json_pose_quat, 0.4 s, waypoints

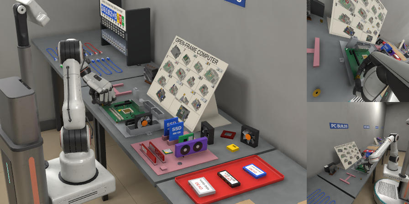R 389 381 821, 0 0 -100, 61 -79 0, 0, tips 21 50 155, 27 79 156, 9 63 99, -14 58 88, -31 58 80. Base. Camera -632 -1629 1888, 50 76 -42, 83 -55 0
{"arm": {"position": [0.389, 0.381, 0.821], "rotation": [0.002, -0.947, -0.320, -0.002], "gripper": 0.000, "thumb": [0.021, 0.050, 0.155], "index": [0.027, 0.079, 0.156], "middle": [0.009, 0.063, 0.099], "ring": [-0.014, 0.058, 0.088], "little": [-0.031, 0.058, 0.080]}, "base": [0.000, 0.000, 0.000]}

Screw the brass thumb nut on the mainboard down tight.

{"arm": {"position": [0.389, 0.382, 0.821], "gripper": 0.005, "thumb": [0.026, 0.045, 0.155], "index": [0.026, 0.085, 0.156], "middle": [0.009, 0.063, 0.098], "little": [-0.030, 0.058, 0.080]}}
